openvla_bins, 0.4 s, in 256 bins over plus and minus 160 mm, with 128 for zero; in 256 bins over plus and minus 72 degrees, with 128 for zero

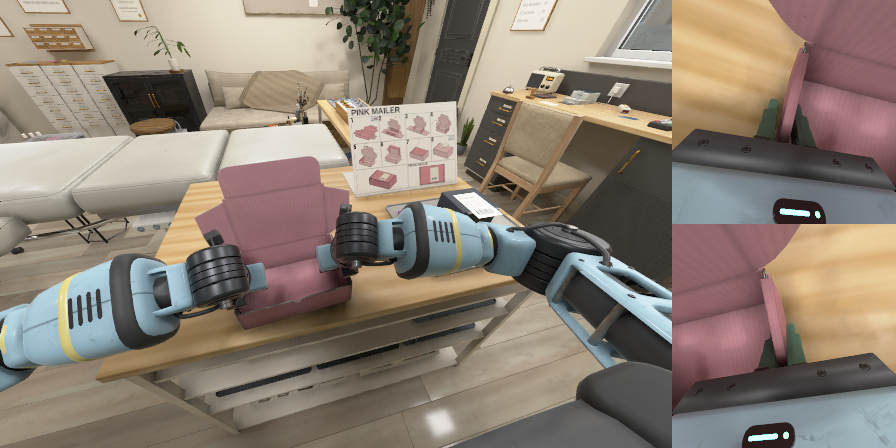R 3 97 553, -15 35 92, 96 -19 22, 9. L -210 142 505, -22 34 92, 94 -17 29, 19. Base. Head -14 41. Camera 459, 0 -76 -65

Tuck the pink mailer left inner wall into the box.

128 128 128 128 128 128 0 127 131 130 128 126 128 59 128 128 128 128 128
